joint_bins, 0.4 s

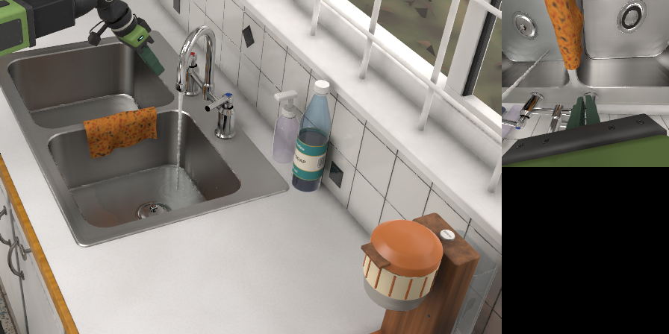R joints -18 91 -17 -62 13, 764 168 268, 53 -9 -85, -12 98 -18, 6. Torso joints 721. Camera 105 -1394 1283, 42 67 -61, 88 -47 9

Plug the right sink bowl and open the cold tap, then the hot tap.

110 114 140 98 140 157 127
